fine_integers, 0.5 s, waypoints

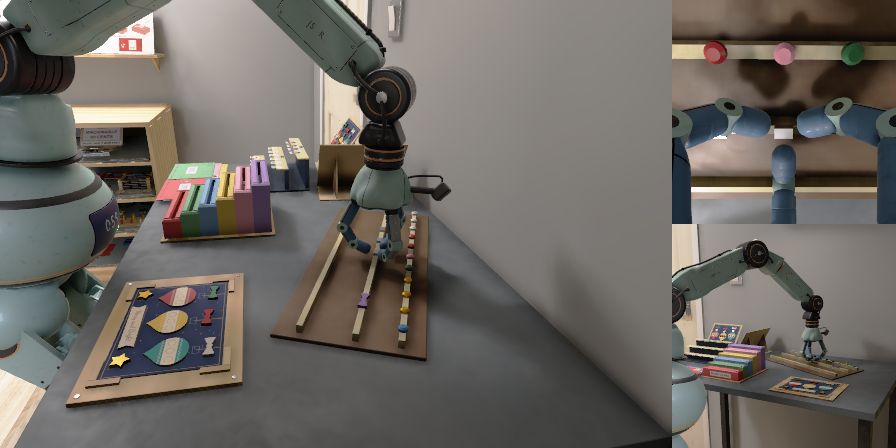R 538 -267 19, 0 0 -100, -79 -61 0, 22, tips 0 -19 133, 17 9 133, -17 9 132. Base. Camera 349 -848 336, 18 90 -40, 98 -19 2
53833,-26727,1925,28143,-13861,1,2218,0,-1910,13264,1666,915,13258,-1666,948,13248,0,0,0

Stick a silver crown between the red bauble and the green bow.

53847,-26736,1803,28142,-13862,9,1223,0,-1410,13264,1166,715,13258,-1266,748,13248,-17,-15,0
